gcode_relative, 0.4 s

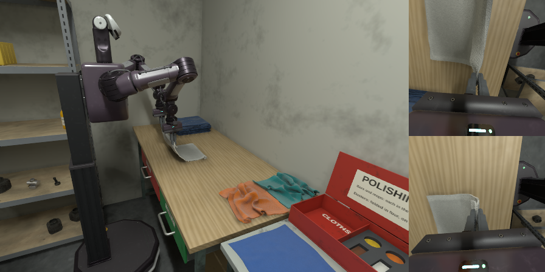R 379 -57 962, 7 0 -100, -100 1 -7, 5. L 380 171 1001, 7 0 -100, -100 0 -7, 4. Base. Camera -4 -1195 1441, 43 83 -34, 89 -45 3

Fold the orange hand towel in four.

T1 G91 G1 X5.9 Y-0.5 Z-2.2 A0.0 B-0.9 C0.0 S0.0
T2 G91 G1 X7.7 Y0.2 Z-3.0 A0.0 B-0.9 C0.0 S1.6
